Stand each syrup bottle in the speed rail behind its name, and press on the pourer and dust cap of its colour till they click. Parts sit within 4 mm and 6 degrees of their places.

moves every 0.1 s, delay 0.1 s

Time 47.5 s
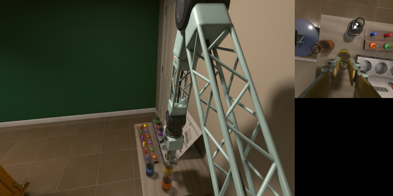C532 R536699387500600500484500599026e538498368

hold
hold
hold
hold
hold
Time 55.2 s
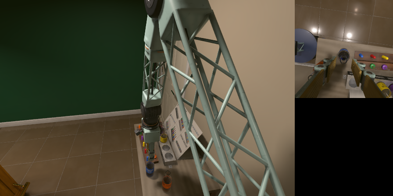C532 R504686388500600500483500599050e515489354

R500526500
R500522500
R500516500
R500511500500500500460
R500506499500500500460
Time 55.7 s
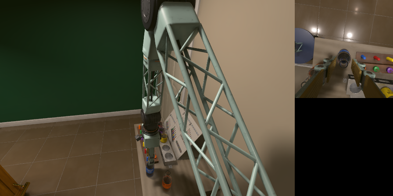C532 R504698388500600500483500599050e513498363

R500502500501500500460
R500500500501500500460
R500500500
hold
hold
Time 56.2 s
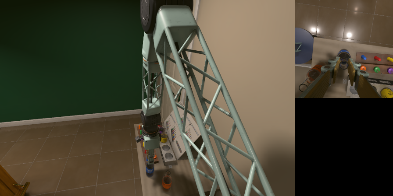C532 R504699388500600500483500599026e512500364

hold
hold
R501487500
R502474502
R506462508
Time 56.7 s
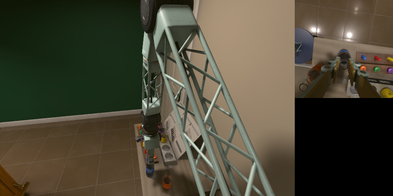C532 R505699388500600500483500599026e513498362

R511458516
R519464526
R525475535
R528486540
R529490541
